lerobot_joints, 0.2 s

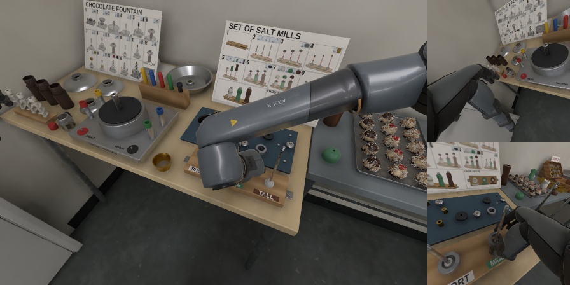R joints 96 44 -98 119 -118 95 -6, 452 -69 916, 36 18 -91, 35 -94 -5, 18, tips 17 21 123, 25 67 125, 6 44 66, -13 42 58. L joints 84 130 -78 117 -91 62 -141, 443 452 1107, 1 1 -100, -88 -47 -1, 96, tips 17 13 122, 29 -106 123, 6 -107 125, -18 -107 121. Torso joints 639. Base. Head 0 49. Camera 129 0 1391, 66 0 -75, 0 -100 0
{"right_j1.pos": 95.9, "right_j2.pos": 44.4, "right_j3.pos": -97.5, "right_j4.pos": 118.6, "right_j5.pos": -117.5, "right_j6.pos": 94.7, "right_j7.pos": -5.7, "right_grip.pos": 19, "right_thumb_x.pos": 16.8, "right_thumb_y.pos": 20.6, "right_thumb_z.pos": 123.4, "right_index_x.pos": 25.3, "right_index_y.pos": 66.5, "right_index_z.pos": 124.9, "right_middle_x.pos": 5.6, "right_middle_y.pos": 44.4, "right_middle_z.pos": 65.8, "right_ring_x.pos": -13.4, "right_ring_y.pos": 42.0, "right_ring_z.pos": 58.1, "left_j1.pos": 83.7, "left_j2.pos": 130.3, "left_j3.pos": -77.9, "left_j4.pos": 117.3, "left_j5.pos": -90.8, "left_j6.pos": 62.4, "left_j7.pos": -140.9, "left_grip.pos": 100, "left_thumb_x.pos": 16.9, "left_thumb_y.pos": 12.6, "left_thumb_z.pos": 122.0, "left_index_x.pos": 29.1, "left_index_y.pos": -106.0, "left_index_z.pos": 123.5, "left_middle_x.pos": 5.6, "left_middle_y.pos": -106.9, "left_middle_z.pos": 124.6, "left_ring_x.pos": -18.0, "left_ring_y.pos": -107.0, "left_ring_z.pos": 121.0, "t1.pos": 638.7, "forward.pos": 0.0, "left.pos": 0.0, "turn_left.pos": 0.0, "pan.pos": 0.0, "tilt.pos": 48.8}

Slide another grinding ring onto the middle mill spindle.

{"right_j1.pos": 94.4, "right_j2.pos": 43.2, "right_j3.pos": -98.7, "right_j4.pos": 117.8, "right_j5.pos": -119.3, "right_j6.pos": 94.0, "right_j7.pos": -4.7, "right_grip.pos": 4, "right_thumb_x.pos": 18.9, "right_thumb_y.pos": 27.1, "right_thumb_z.pos": 122.9, "right_index_x.pos": 24.8, "right_index_y.pos": 61.0, "right_index_z.pos": 123.4, "right_middle_x.pos": 5.6, "right_middle_y.pos": 44.9, "right_middle_z.pos": 64.4, "right_ring_x.pos": -13.4, "right_ring_y.pos": 42.6, "right_ring_z.pos": 57.0, "left_j1.pos": 83.7, "left_j2.pos": 130.3, "left_j3.pos": -77.9, "left_j4.pos": 117.2, "left_j5.pos": -90.8, "left_j6.pos": 62.3, "left_j7.pos": -140.9, "left_grip.pos": 100, "left_thumb_x.pos": 16.8, "left_thumb_y.pos": 12.6, "left_thumb_z.pos": 122.0, "left_index_x.pos": 29.1, "left_index_y.pos": -106.0, "left_index_z.pos": 123.5, "left_middle_x.pos": 5.6, "left_middle_y.pos": -106.9, "left_middle_z.pos": 124.6, "left_ring_x.pos": -18.0, "left_ring_y.pos": -107.0, "left_ring_z.pos": 121.0, "t1.pos": 638.8, "forward.pos": 0.0, "left.pos": 0.0, "turn_left.pos": 0.0, "pan.pos": 0.0, "tilt.pos": 48.8}
